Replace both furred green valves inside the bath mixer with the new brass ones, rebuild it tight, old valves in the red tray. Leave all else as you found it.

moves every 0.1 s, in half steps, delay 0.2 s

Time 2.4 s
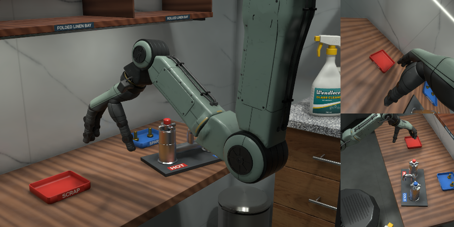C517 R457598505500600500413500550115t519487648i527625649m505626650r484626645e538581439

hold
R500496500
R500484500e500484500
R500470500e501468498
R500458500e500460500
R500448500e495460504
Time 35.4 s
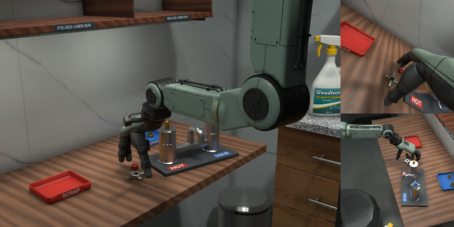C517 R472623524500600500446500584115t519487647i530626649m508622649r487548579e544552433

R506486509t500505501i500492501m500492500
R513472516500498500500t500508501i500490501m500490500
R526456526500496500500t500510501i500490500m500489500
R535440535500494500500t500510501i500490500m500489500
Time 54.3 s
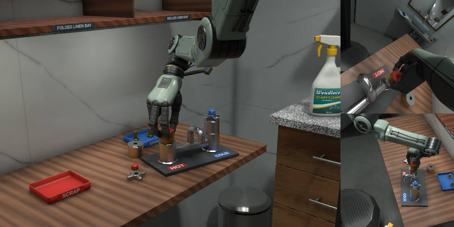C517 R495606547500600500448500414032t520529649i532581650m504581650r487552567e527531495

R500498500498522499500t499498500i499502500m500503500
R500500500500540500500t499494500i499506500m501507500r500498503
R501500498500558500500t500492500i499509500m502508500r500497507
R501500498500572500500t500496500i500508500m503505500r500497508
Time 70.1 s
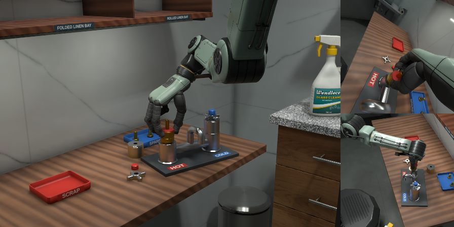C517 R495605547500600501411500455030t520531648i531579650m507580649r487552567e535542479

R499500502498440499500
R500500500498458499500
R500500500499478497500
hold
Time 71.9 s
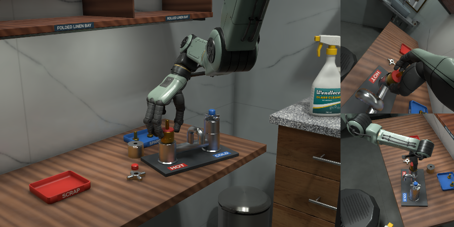C517 R495605547501600499416500445049t519522648i531589650m508590650r487549574e533538485

R500500500502578501500t500501500
R501502498500578500500
R501502498500576500500
R498500499503572499500
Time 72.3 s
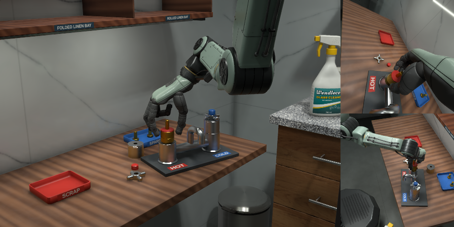C517 R495605547500600500400500502047t519523649i531589650m508589650r487548579e538547467

R498500499503570499500
R500500500503564499500
R500500500501558498500
R500502500501556498500
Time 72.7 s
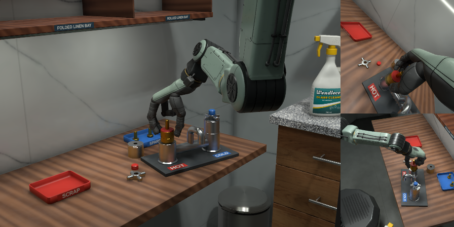C517 R495605547500600499417500556046t519523649i531589650m508589650r487548579e540551451

R500502500503554499500
R498500499502552501500
R498500499500550500500
R500500500501552498500
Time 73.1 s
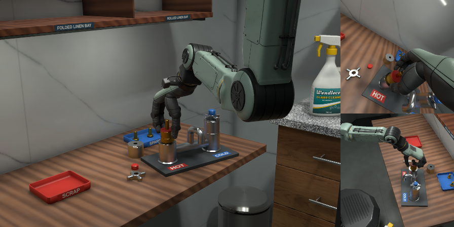C517 R495605547500600500449500586046t519523649i531589650m508589650r487548579e540552442

R500500500501552498500
R497500501500552500500
R497502501500554500500
R500500500500556500500
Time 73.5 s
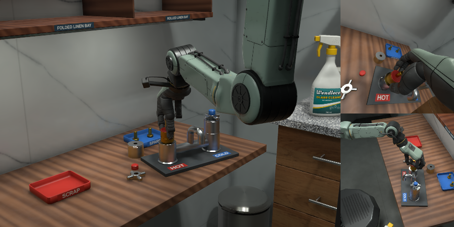C517 R495605547500600500486500599046t519523649i531589650m508589650r487548579e540552440

R500500500500558500500
R500500500498564499500
R499500502498570499500
R497500501498574499500
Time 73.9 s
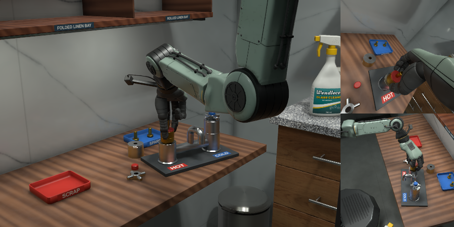C517 R495605547500600501529500596046t519523649i531589650m508589650r487548579e537552444

R498502499498576499500
R500500500498578499500
R500500500498576499500
R497500501497562501500
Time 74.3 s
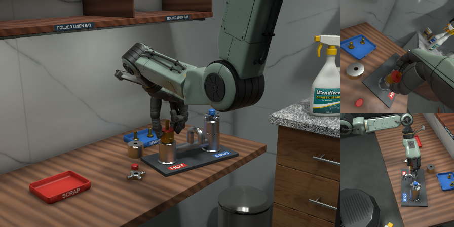C517 R495605547500600501576500565046t519523649i531589650m508589650r487548579e527549455

R499500502497544501500
R500500500497522501500
R501500498
R501498498500500500500
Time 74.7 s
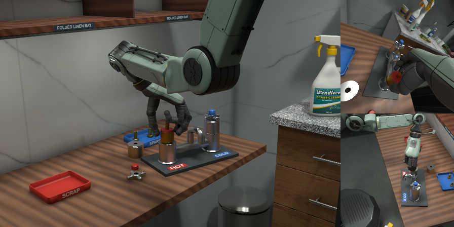C517 R495605547500600501597500524046t519523649i531589650m508589650r487548579e518544467

R500498500500500500500
R500500500t500502500i500497500m500499500
Rt500505500i500494500m500495500
Rt500505500i500494500
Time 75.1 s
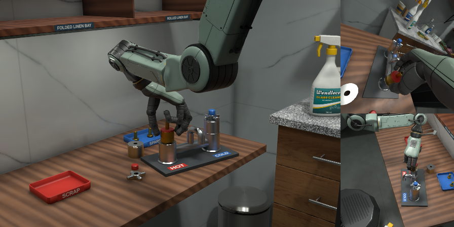C517 R495605547500600500598500521046t519523649i531589650m508589650r487548579e517543468

R500500500500498500500t500505500i500494500m500495500
Rt500500499i500494500m500495500
Rt500499500i500494500m500495500
Ri500499500m500495500
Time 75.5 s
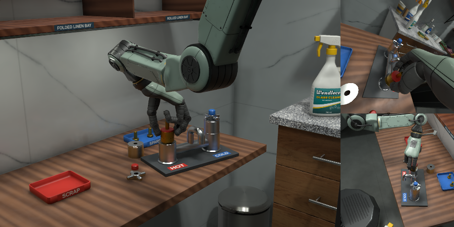C517 R495605547500600500598500522037t519527649i531582650m508584650r487548579e517543468

R500500500500498500500t502521495i498490497m500493497r500500499
R498500499500494500500t504542486i497481493m499485493r500500497
R498500499500480500500t507555475i496473489m499477488r500500496
R500500500500462500500t506553476m499477489
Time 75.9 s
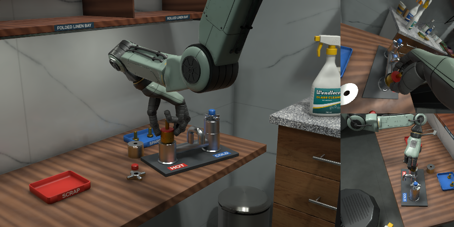C517 R495605547500600500597500522034t519527649i531580650m508580650r487548579e518543467

R500500500500442500500i497471489m499476489r500500497
R501500498500428500500r500500497
R501500498502422501500r500500497
R501500498502422501500r500501497
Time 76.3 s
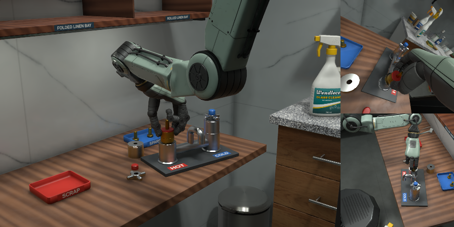C517 R495605547500600500587500549031t520530648i530580650m507580649r487549575e522547461

R503500499500426500500
R503500499500430500500r500501497
R503500499502436501500
R502500501502440501500r500501497
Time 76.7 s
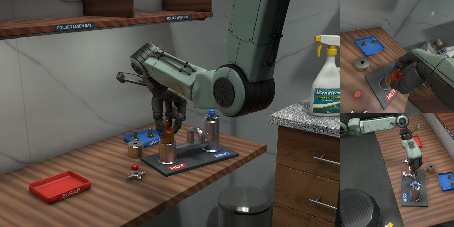C517 R495605547501600499546500589030t521530648i533579650m506579649r487549571e533551448

R502500501500442500500
R502498501499444502500
R502498501499448502500t504551476r500501499
R502500501502448501500
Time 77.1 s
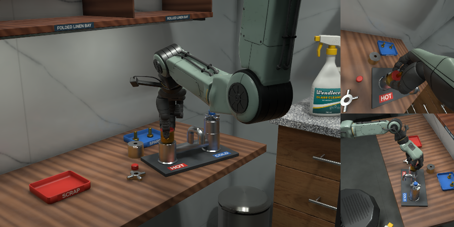C517 R495605547501600500499500600030t521531648i533579650m506579649r487550568e539552441

R502500501502448501500
R502498501499448502500
R502500501499448502500
R502500501500446500500
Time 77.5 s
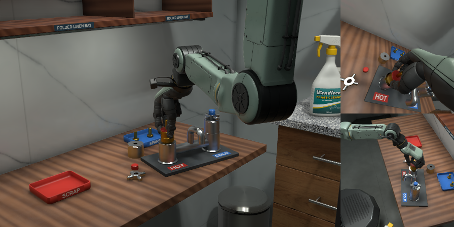C517 R495605547501600501460500592030t521531648i533579650m506579649r487551567e541552440

R502498501498444499500
R502500501497440501500
R502500501499434502500
R502500501499430502500
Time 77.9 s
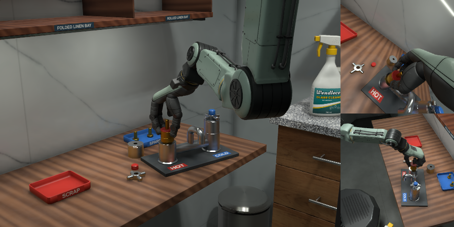C517 R495605547501600501426500568029t521531648i533579650m506580649r487551567e540552446

R501500503498426499500
R499500502498422499500t503550477i494471489m501476489
R500500500497422501500
R501500503497422501500
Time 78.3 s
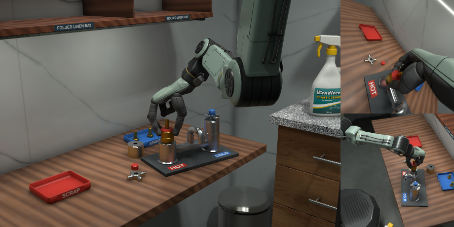C517 R495605547500600501402500521029t521531648i533579650m506580649r487551567e539549460

R501500503498420499500
R500500500498420499500
R500500500498422499500
R500498500498426499500
